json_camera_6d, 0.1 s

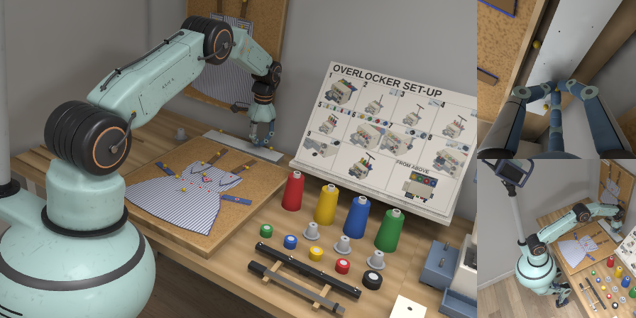R 66 -59 1440, -8 85 52, 53 -40 75, 5, tips 0 -10 146, 10 5 147, -9 4 147. Base. Camera 668, 9 -87 -49
{"arm": {"position": [0.066, -0.059, 1.440], "rotation": [-0.846, -0.332, 0.418, 0.528, -0.403, 0.748], "gripper": 0.005, "thumb": [0.000, -0.010, 0.146], "index": [0.010, 0.005, 0.147], "middle": [-0.009, 0.004, 0.147]}, "base": [0.000, 0.000, 0.000]}

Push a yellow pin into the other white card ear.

{"arm": {"position": [0.066, -0.059, 1.440], "rotation": [-0.846, -0.332, 0.418, 0.528, -0.402, 0.748], "gripper": 0.000, "thumb": [0.000, -0.010, 0.145], "index": [0.009, 0.005, 0.147], "middle": [-0.009, 0.003, 0.147]}, "base": [0.000, 0.000, 0.000]}
